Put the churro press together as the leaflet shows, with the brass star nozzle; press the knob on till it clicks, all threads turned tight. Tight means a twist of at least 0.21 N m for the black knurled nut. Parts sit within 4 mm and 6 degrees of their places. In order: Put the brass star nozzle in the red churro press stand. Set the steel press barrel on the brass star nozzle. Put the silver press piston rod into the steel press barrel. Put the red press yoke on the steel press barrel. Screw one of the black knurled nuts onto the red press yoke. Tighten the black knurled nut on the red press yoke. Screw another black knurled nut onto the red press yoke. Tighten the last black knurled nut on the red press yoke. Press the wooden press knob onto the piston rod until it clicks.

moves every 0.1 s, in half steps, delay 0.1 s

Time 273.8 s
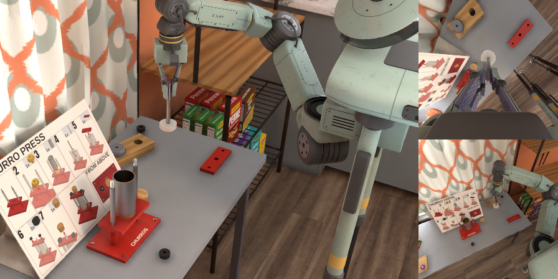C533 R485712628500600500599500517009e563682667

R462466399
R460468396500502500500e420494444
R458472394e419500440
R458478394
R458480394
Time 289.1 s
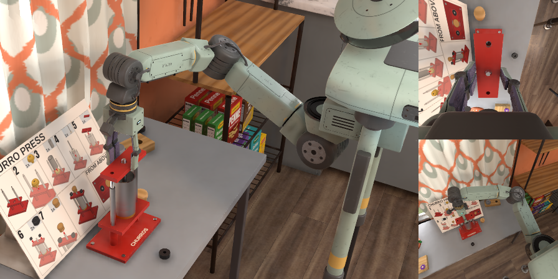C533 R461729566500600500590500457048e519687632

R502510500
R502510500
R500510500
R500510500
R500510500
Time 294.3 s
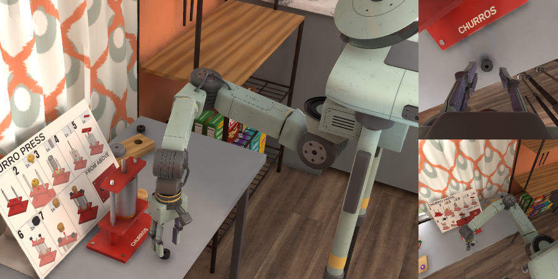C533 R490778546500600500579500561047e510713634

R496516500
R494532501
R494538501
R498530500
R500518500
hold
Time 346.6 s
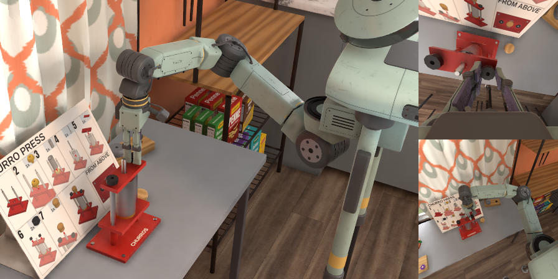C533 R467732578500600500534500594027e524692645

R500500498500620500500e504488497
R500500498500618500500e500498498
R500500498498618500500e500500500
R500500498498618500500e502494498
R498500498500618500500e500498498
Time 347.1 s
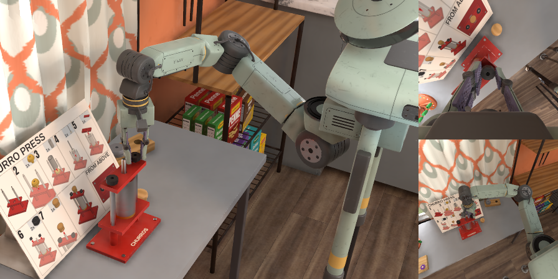C533 R467732578500600500598500518027e526689644

R498500498500618500500e498498498
R498500498500620500500e496506500
R498500498500618500500
R498500500500618500500e500502500
R498500500500618502500e502498502
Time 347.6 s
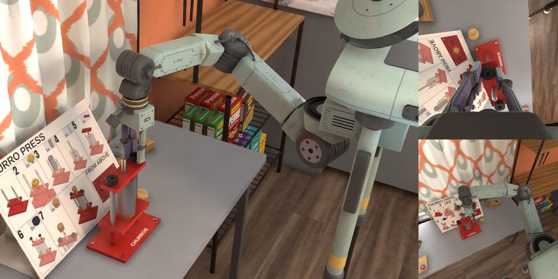C533 R467732578500600501566500425027e526688644

R498500500500620502500e496510503
R498500500500618502500
R498500500500620500500e498506500
R498500500500620500500e500500500
R500500502500618500500e500504502
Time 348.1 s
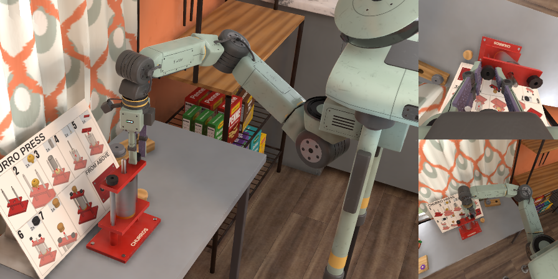C533 R467732578500600500469500405027e526688644

R500500502500620500500e502496500
R500500502500618500500e500502500
R500500502500620500500e500500500
R500500500500618500500
R502500500500614500500
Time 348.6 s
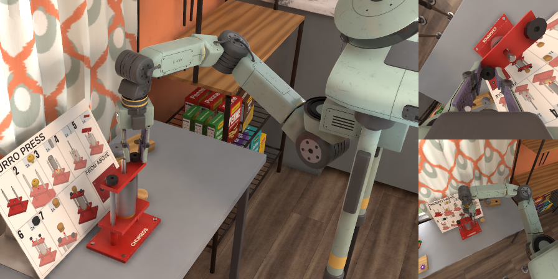C533 R467732578500600500402500479027e526689644

R502500500502594500500e510480497
R502500500502570500500e496506502
R502500500500538500500
R502500500500514500500
hold
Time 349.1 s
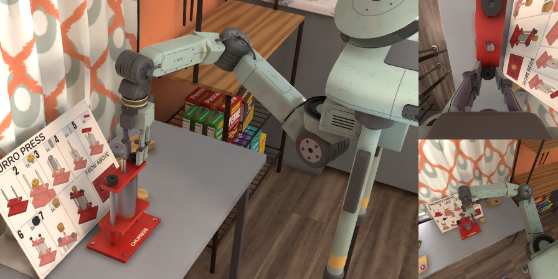C533 R467732578500600500408500540027e527686644

hold
R502500500500476500510
R502500500500450500500
R502500500500418500500
R500500500500396500500e482536502
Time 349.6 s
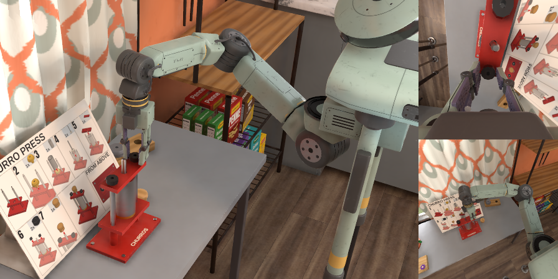C533 R467732578500600500402500520036e526688644

R500500498500384500500
R500502500502382500500
R500500500502380500500
R500500500500380500500
R500500500500384500500e496508500
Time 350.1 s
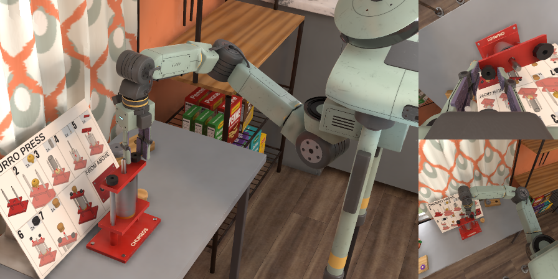C533 R467732578500600500431500427037e523696645

R500500500500382500500
R500500500500382500500e500498500
R500502500500382500500e500498500
R500500500500382500500
R500500500500384500500e502498500
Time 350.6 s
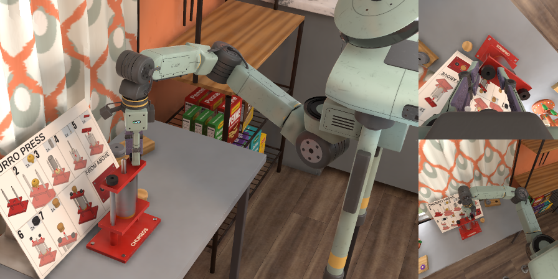C533 R467732578500600500528500404037e522697645

R500500500500382500500
R500498500500384500500e504492500
R500500498500380500500e502496500
R500500502500380500500
R500500500500382500500e502500502
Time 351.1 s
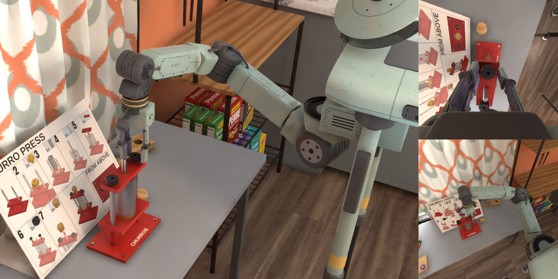C533 R467732578500600500597500475037e522697645

R500500500500382500500
R500500500500382500500e500500500
R500502500500380500500e502498500
R500500502500384500500
R500498500500382500500e504492500
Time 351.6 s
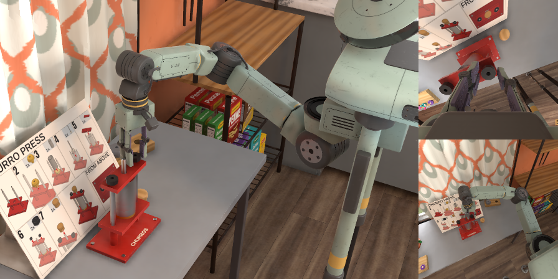C533 R467732578500600500570500571037e522698645

R500500500500382500500
R500500500500384500500e498502500
R500502498500382500500e500498500
R500500500500384500500
R500498500500406500500
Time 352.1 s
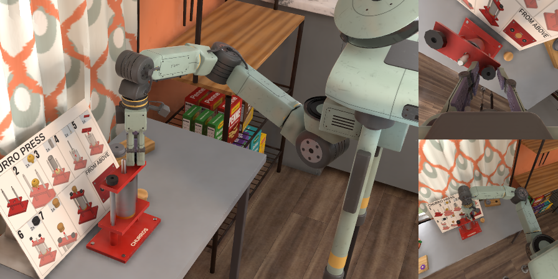C533 R467732578500600500475500597037e522698645

R500500500500434500480
R498500500500484500500
R500500500500532500500
R500500500500576500500
R502500498500604500500e516468502
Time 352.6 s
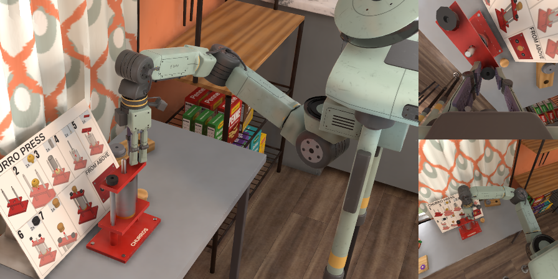C533 R467732578500600500455500589028e521699645

R502500498500618500500
R502500498500618500500
R500500498500618500500
R500500498500618500500
R500500498500618500500e508484497
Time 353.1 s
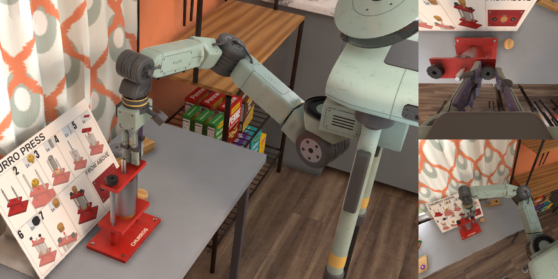C533 R467732578500600500552500585027e525691645

R500500498500618500500
R500500498500620500500e498504500
R500500498500616500500
R498500498500618500500e498504500
R498500498500616500500e500500500
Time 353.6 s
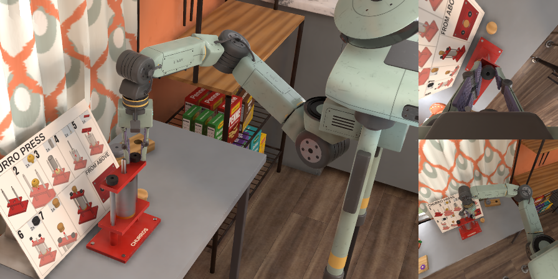C533 R467732578500600500600500498027e526689644

R498500498500616500500e498506502
R498500500500616500500e500500500
R498500500500618500500e498506502
R498500500500618502500e500502502
R498500500500618500500e502494498
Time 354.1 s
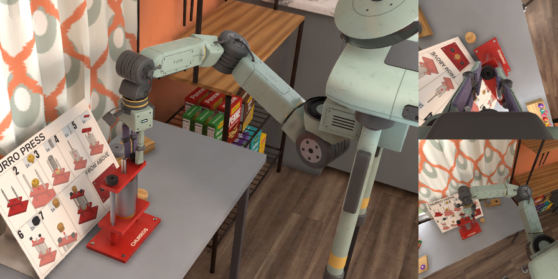C533 R467732578500600500550500413027e526689644

R498500500500620500500e500498498
R500500500500620500500e502498500
R500500500500616500500e498506502
R500500500500616500500
R500502500500616500500e500502502
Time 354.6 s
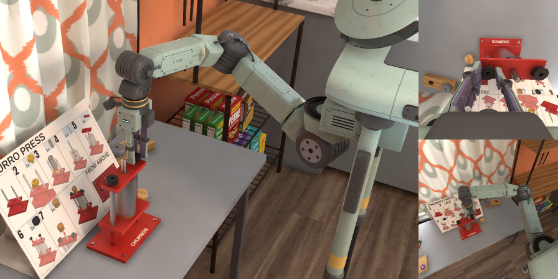C533 R467732578500600500450500413027e526689644

R500502500502618500500e500500500
R500502500500620500500e496510502
R502502500500620500500e502498500
R502502500500612500500
R502500500500594500500
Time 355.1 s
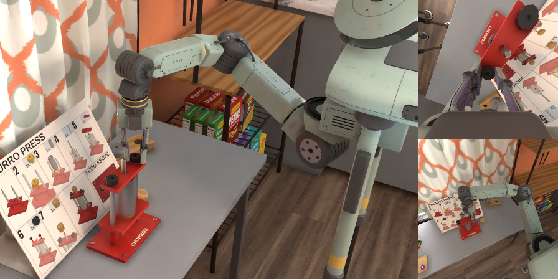C533 R467732578500600500400500499027e526689644

R502500500500568500500
R502500500500538500500
hold
hold
hold
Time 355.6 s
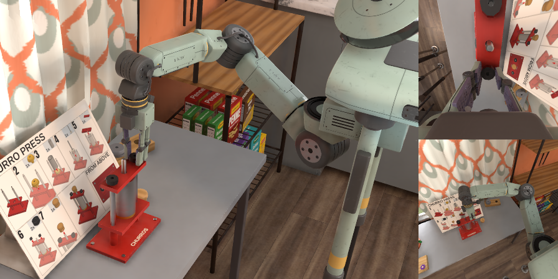C533 R467732578500600500408500540027e528684643

R502500500500476500510
R502500500500450500500
R502500500500418500500
R500502500500396500500e481538506
R500502498500386500500
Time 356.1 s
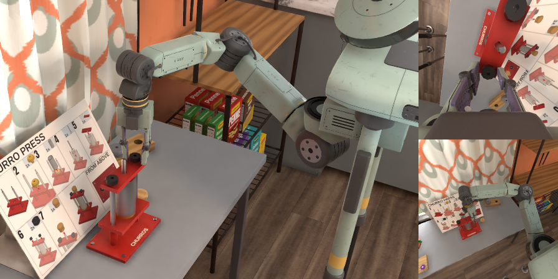C533 R467732578500600500400500500037e527687644

R500500500500384500500
R500500500500382500500
R500500500500384500500
R500502500502382500500
R500500500500382500500e494510499
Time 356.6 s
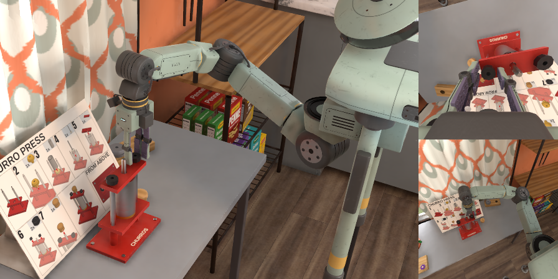C533 R467732578500600500457500410037e522697645

R500500500500382500500
R500500500500382500500e496506500
R500500498500384500500e502496500
R500500500500382500500
R500500502500382500500e502500502
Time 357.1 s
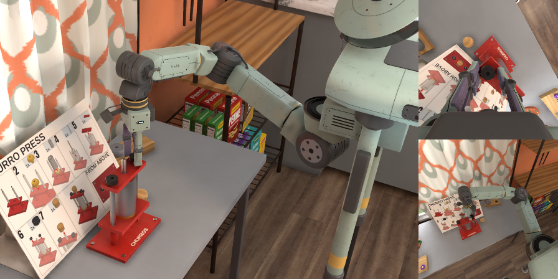C533 R467732578500600500546500411037e522698645

R500500500500380500500e500500500
R500500500500382500500e502498500
R500500498500384500500e504494500
R500500500500384500500
R500498500500384500500e500498500
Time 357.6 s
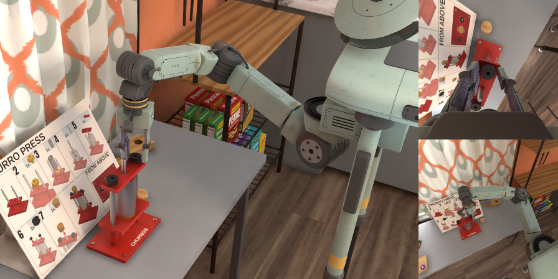C533 R467733578500600500600500495037e522697645

R500500500500380500500e500498500
R500500502500382500500
R500500500500382500500e500500500
R498502500500382500500e500500500
R500500500500380500500e500502500
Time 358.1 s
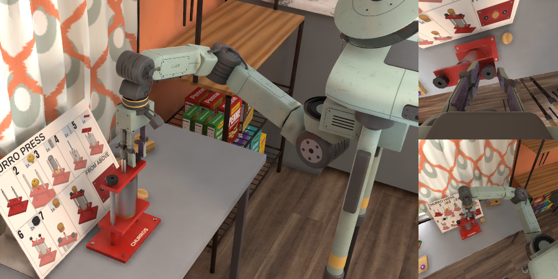C533 R467732578500600500555500584037e522698645

R500500500500382500500e500500500
R500500500500382500500
R500500500500386500500
R500502500500404500500
R500500500500436500480
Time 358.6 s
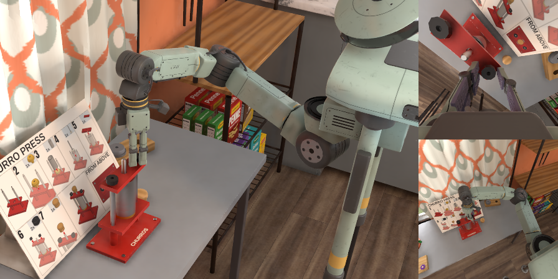C533 R467732578500600499459501591037e521700645

R500498500500484500500
R500500500500532500500
R500500500500578500500
R500500500500604500500e514468502
R500500500500616500500
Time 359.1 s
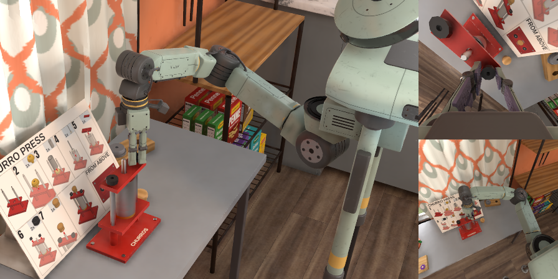C533 R467732578500600499474501597028e521700645

R500500500500618500500
R500500500500616500500
R500500500500620500500
R500500500500620500500
R500500500500618500500e506484497
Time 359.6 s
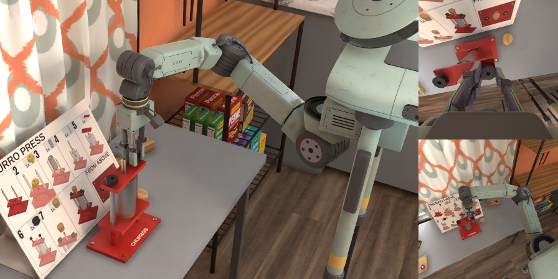C533 R467732578499600500577501564027e525690645

R500500500500620500500
R500500498500618500500e500498498
R500500498500620500500e500500498
R500500498500620500500e496506500
R500500500500620500500e500500500
